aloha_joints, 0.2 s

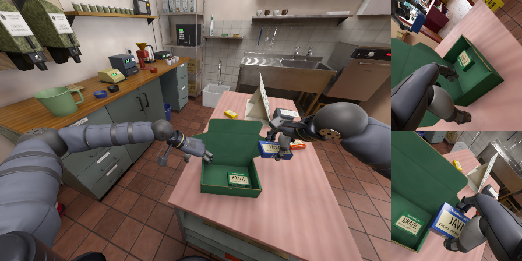R joints 74 51 -57 123 61 -93 55, 505 -181 251, 0 0 -100, 99 13 0, 57, tips 15 8 125, 24 80 125, 6 80 125, -10 42 59, -22 40 54. L joints 81 52 -90 115 88 -42 -28, 481 91 129, 22 -6 -97, -11 99 -9, 79, tips 15 0 125, 24 -94 126, 6 -94 125, -10 -41 66, -22 -39 59. Torso joints 655. Base. Camera 133 19 597, 75 17 -64, 23 -97 0
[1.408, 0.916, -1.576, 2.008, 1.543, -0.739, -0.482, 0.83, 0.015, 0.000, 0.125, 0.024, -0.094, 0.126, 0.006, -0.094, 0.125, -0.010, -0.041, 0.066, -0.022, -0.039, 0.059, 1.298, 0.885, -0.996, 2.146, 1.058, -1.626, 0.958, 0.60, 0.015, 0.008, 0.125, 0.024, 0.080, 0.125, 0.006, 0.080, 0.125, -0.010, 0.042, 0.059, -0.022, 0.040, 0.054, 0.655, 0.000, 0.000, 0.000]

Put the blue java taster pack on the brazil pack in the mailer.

[1.407, 0.915, -1.576, 2.009, 1.541, -0.738, -0.480, 0.83, 0.015, 0.000, 0.125, 0.024, -0.094, 0.126, 0.006, -0.094, 0.125, -0.010, -0.041, 0.066, -0.021, -0.039, 0.059, 1.269, 0.766, -1.065, 2.117, 0.951, -1.626, 1.035, 0.44, 0.015, 0.013, 0.125, 0.024, 0.078, 0.125, 0.006, 0.077, 0.124, -0.010, 0.041, 0.059, -0.021, 0.040, 0.054, 0.656, 0.000, 0.000, 0.000]
